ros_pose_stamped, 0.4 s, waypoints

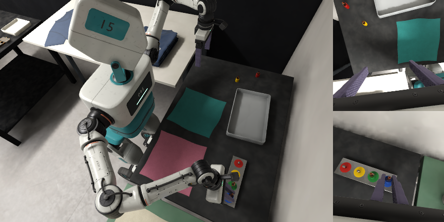R 644 -209 62, 49 9 -87, 18 -98 0, 19. L 314 349 227, 0 0 -100, 0 -100 0, 128. Base. Camera 546 -437 945, -30 47 -83, 90 43 -8
right_pose: {position: {x: 0.6437, y: -0.2091, z: 0.0616}, orientation: {x: -0.962, y: -0.089, z: -0.258, w: 0.025}}
right_gripper: {position: 0.0192}
left_pose: {position: {x: 0.3142, y: 0.3491, z: 0.2274}, orientation: {x: 1.000, y: 0.001, z: 0.000, w: 0.000}}
left_gripper: {position: 0.1280}
base: {forward: 0.0000, left: 0.0000, turn_left: 0.000}

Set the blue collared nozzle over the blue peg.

right_pose: {position: {x: 0.6431, y: -0.2090, z: 0.0603}, orientation: {x: -0.962, y: -0.089, z: -0.259, w: 0.025}}
right_gripper: {position: 0.0133}
left_pose: {position: {x: 0.3139, y: 0.3491, z: 0.2274}, orientation: {x: 1.000, y: 0.001, z: 0.000, w: 0.000}}
base: {forward: -0.0001, left: 0.0000, turn_left: 0.000}
